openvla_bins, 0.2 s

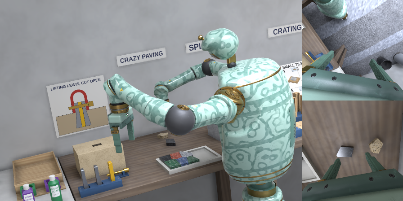R 84 141 2280, 14 96 25, -32 -19 93, 76. L -92 153 1483, 14 96 25, -32 28 -90, 110. Base. Camera 1608, -14 -96 -25

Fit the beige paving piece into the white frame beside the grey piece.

117 124 168 135 176 140 176 128 128 128 128 128 128 255 128 128 128
